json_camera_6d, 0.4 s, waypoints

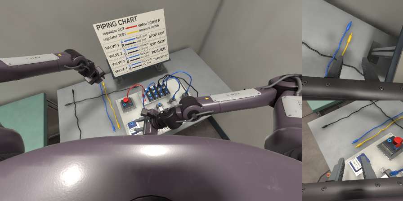R -69 124 546, -71 28 64, 8 -88 47, 36. L -350 -144 748, -14 7 99, 73 -67 15, 42. Base. Head 0 62. Camera 1564, 0 -47 -88
{"right": {"position": [-0.069, 0.124, 0.546], "rotation": [-0.695, -0.388, -0.606, 0.082, -0.879, 0.469], "gripper": 0.036}, "left": {"position": [-0.350, -0.144, 0.748], "rotation": [-0.669, -0.742, -0.043, 0.730, -0.667, 0.147], "gripper": 0.042}, "base": [0.000, 0.000, 0.000], "head": [0.001, 1.081]}

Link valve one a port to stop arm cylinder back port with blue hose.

{"right": {"position": [-0.186, 0.105, 0.545], "rotation": [-0.670, -0.498, -0.551, 0.262, -0.853, 0.452], "gripper": 0.040}, "left": {"position": [-0.403, -0.166, 0.815], "rotation": [-0.428, -0.858, -0.285, 0.861, -0.483, 0.161], "gripper": 0.042}, "base": [0.000, 0.000, 0.000], "head": [-0.001, 1.082]}
